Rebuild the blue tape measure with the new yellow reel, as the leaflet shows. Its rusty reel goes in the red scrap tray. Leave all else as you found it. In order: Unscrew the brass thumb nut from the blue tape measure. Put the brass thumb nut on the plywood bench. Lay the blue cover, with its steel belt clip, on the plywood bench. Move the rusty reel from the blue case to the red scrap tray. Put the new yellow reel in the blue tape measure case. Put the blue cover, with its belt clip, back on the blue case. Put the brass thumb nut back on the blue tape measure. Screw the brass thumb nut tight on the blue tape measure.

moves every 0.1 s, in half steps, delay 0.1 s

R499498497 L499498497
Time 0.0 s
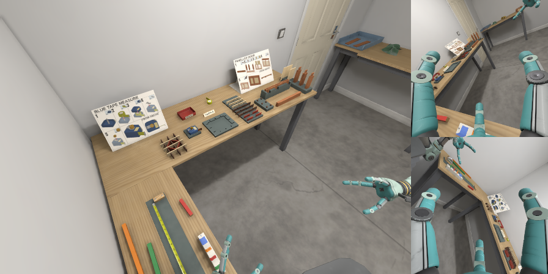C546 R659687344400507498496460591142t500418647i571541647m429541647e758692288 L524694291555507583584497445142t500582647i571459647m429459647e508758240

R499494497 L501494498
R499486497e499490502 L501486498e500488500
R501472498e499476502 L501472498e502474501
R501456498e499458502 L499456497e503460499
R501442496e499450502 L500444496e499446502
R500430496e499446504 L499432497e491436505
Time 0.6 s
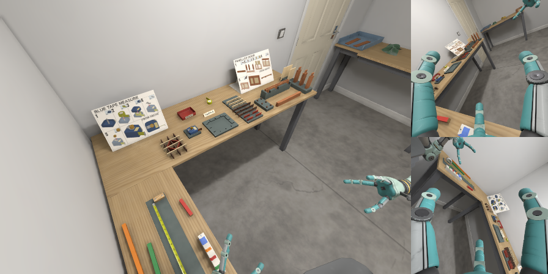C546 R659683344400507498496460592142t500418647i571541647m429541647e758689288 L524691291555507583584497445142t500582647i571459647m429459647e508754240

R499432497e499448504 L499434497e494438504
R499438497e499448504 L501438498e497442501
R501442498e499448504 L501442498e502446501
R501444498e499446502 L501442498e503446499
R501438498e499444504 L499440497e500442500
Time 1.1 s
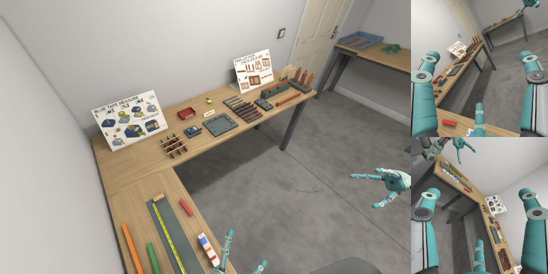C546 R658671344400507498496460592142t500418647i571541647m429541647e758677288 L524678291555507583584497445142t500582647i571459647m429459647e507742241

R499440497e499444504 L499440497e500442500
R499440497e499444504 L499442497e500444500
R499442497e499446502 L499444497e502446501
R501442496e499448502 L501442498e502446501
R501444496e499446502 L501442496e503446499
